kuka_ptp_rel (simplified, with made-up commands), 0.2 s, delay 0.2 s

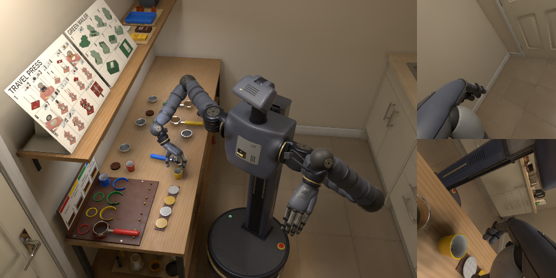R joints 82 122 -111 125 126 -65 -143, 211 -384 109, 41 20 -89, -45 89 -1, 62, tips 15 8 124, 23 85 125, 6 85 125, -10 41 66, -22 39 60. L joints 112 73 -60 112 92 -106 39, 420 351 485, 0 0 -100, -100 0 0, 96, tips 15 12 123, 21 -106 124, 4 -106 125, -13 -107 122, -28 -104 102. Torso joints 692. Base. Camera 1136 538 1440, -60 -45 -66, -59 81 -1

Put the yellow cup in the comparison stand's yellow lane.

R: PTP_REL {A1 -0.01, A2 0.35, A3 -0.13, A4 0.13, A5 -0.14, A6 -0.04, A7 -0.21}
L: PTP_REL {A1 0.09, A2 0.11, A3 0.08, A4 -0.03, A5 0.10, A6 -0.08, A7 -0.09}
